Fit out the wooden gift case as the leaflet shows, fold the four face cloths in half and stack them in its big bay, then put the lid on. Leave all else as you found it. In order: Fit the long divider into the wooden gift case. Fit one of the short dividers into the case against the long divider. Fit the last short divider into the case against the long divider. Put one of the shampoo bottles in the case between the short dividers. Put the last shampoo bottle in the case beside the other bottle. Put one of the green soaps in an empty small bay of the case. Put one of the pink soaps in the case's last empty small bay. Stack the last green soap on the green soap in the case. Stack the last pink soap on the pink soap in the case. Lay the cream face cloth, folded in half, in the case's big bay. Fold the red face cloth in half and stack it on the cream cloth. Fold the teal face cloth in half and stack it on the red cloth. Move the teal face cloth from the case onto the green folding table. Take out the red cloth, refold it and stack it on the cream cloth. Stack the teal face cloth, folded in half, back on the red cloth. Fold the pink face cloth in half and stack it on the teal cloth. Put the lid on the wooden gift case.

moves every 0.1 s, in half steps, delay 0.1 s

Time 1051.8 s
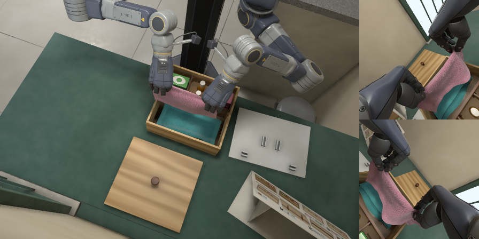C568 R503721361499600499501499400001t515531624i520547624m506547625r487547622l472549609e430684416 L540720348500600498564501577000t515468624i520454624m504454625r487453622l472451610e623709375

R528526499502500498500 L530526499502500498500
R518530502 L520528500
R510530503 L512528501
R508524505 L506524503
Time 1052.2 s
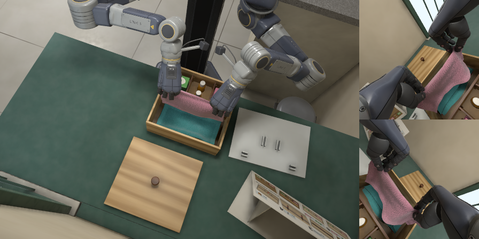C568 R508727360500600500501500400001t515531624i520547624m506547625r487547622l472549609e433686413 L545726347500600499564500577000t515468624i520454624m504454625r487453622l472451610e627716379

R504512504 L502512504
R500504504502500500500
L500500502
hold
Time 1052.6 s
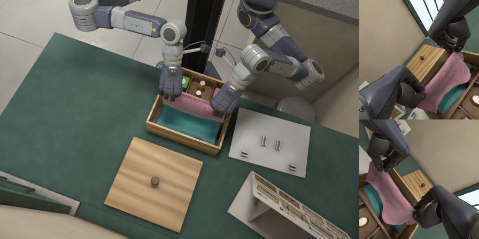C568 R508729360500600501501501400001t515531624i520547624m506547625r487547622l472549609e434687412 L545728348500600499564500577000t515468624i520454624m504454625r487453622l472451610e628717380

L500498502
hold
R498498504
R496500504
hold
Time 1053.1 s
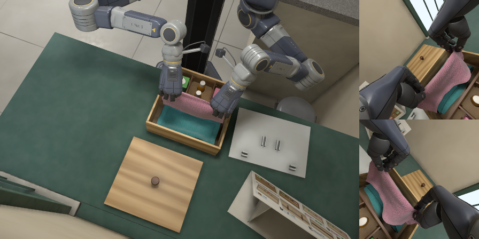C568 R508729360500600501501501400001t515531624i520547624m506547625r487547622l472549609e434687412 L545728348500600499564500577000t515468624i520454624m504454625r487453622l472451610e628717380

hold
R498498502
hold
hold
hold
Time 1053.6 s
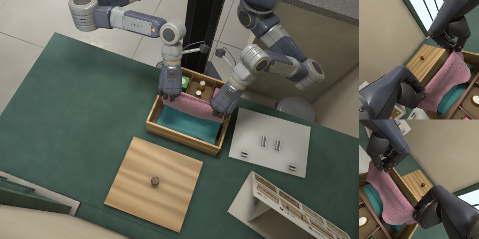C568 R508729360500600501501501400001t515531624i520547624m506547625r487547622l472549609e433687412 L545728348500600499564500577000t515468624i520454624m504454625r487453622l472451610e628717380

R498506502 L500504500502500500500
R498512500498498500500 L500512498
R498516500e496504504 L500520498
R498518500 L500524500500498500500
R500520504 L502524504
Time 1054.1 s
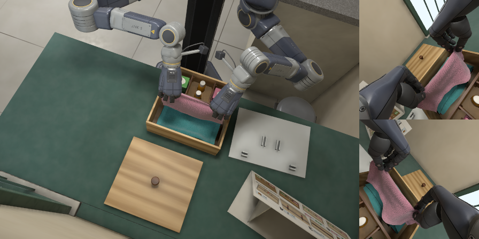C568 R508732360500600500502500400001t515531624i520547624m506547625r487547622l472549609e433689413 L545732347500600500563500577000t515468624i520454624m504454625r487453622l472451610e628720381

R501520510 L503520510
R504514519 L506514519e511508513
R507506527 L509506525
R509502531 L511502531
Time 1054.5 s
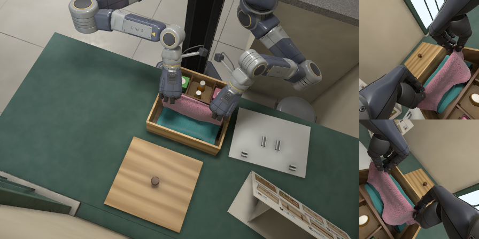C568 R509735362500600500502500400001t515531624i520547624m506547625r487547622l472549609e433690412 L546736349500600500563500578000t515468624i520454624m504454625r487453622l472451610e630722384

R509502531 L511500531
R507500531 L509500529
R507500529 L509500529
R507502529 L509502529
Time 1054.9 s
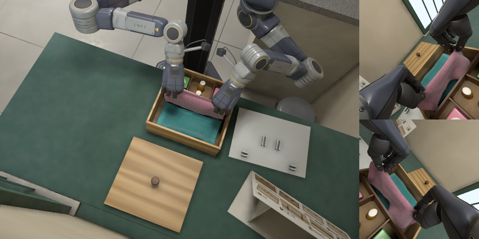C568 R511736368500600500502500400001t515531624i520547624m506547625r487547622l472549609e433690412 L548736355500600500563500578000t515468624i520454624m504454625r487453622l472451610e632724387

R507502527e502492500 L509502527
R506502523 L508500523
R504502519 L506500519
hold
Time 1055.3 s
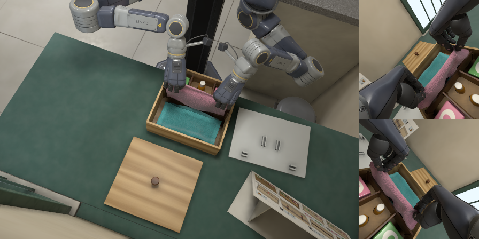C568 R512737373500600500502500400001t515531624i520547624m506547625r487547622l472549609e434689412 L550737360500600500563500578000t515468624i520454624m504454625r487453622l472451610e633725389

R500498504
hold
hold
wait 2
R498504500 L500502500
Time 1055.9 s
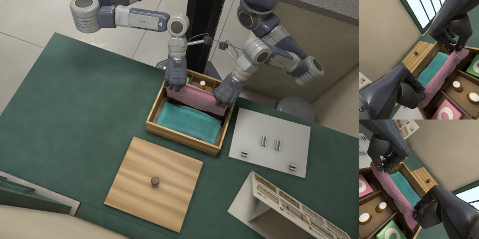C568 R513737374500600500502500400001t515531624i520547624m506547625r487547622l472549609e434689412 L550737361500600500563500578000t515468624i520454624m504454625r487453622l472451610e633725389

R496510496500502498500 L498506496
R495514491 L497512492500502498500
R493516487500500500500 L493516487
R492516483 L492518485498500500500e500506502
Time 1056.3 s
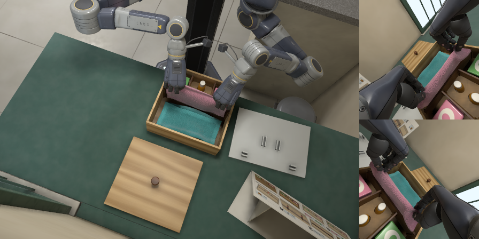C568 R512739372500600500501500400001t515531624i520547624m506547625r487547622l472549609e434691412 L549739359501600501563499577000t515468624i520454624m504454625r487453622l472451610e633727389

R492518483498500502500 L494518483496500502500
R492518483496500502500 L494516483
R492516481 L494516481496500502500
R490518481494500501500 L492516481494500501500
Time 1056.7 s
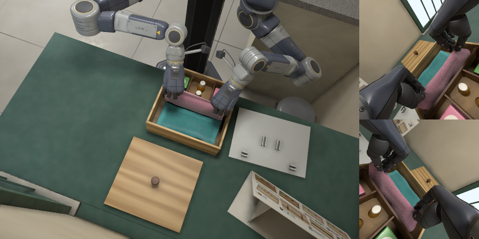C568 R511743367499600498501498400001t515531624i520547624m506547625r487547622l472549609e433693412 L548743355499600498563502577000t515468624i520454624m504454625r487453622l472451610e633729390

R490518483494500501500 L492518483494500501500
R492518483494500501500 L492518483494500501500
R492518483492500503500m499492496 L494518483492500503500
R492518483490500503500e500506500 L494516483490500503500
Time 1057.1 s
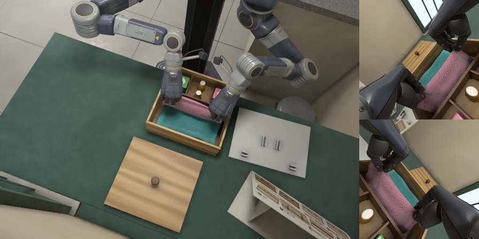C568 R509747363498600494501494400001t515531624i520547624m505547625r487547622l472549609e433695412 L546748350498600494563506577000t516468624i520454624m504454625r487453622l472451610e632733392

R494518483492500503500e498504500 L494516483492500503500
R492518483492500503500t503525491m502493496e498510500 L494518483492500503500
R492518483492500503500e498510500 L494520483492500503500
R492518485490500503500e500508500 L494518483492500503500
